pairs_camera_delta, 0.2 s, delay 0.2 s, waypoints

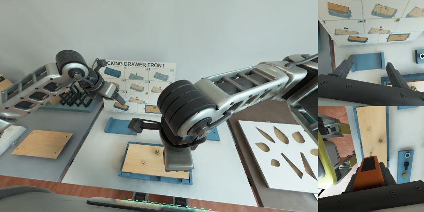R 35 139 305, 0 65 76, -2 -76 65, 42. L -198 -28 470, 13 37 92, 93 28 -24, 80. Base. Camera 535, 0 -65 -76

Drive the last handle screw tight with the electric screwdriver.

R: position x=+0 y=-3 z=-3 rotation rx=+0.0 ry=-0.3 rz=+0.2 grip=-10 | L: position x=+1 y=+0 z=+0 rotation rx=-0.3 ry=+0.1 rz=-0.3 | base forward=+0 left=+0 turn_left=+0.0
